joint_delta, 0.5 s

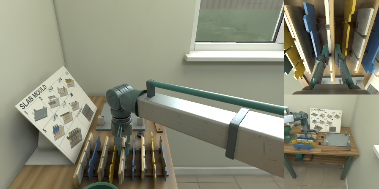R joints -49 84 256 223 0 -84 -132, 659 706 67, -1 0 -100, -2 100 0, 12. Torso joints 706. Base. Camera 136 635 567, 89 0 -45, 1 -100 1

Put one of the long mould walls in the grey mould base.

R494574497498500426506488
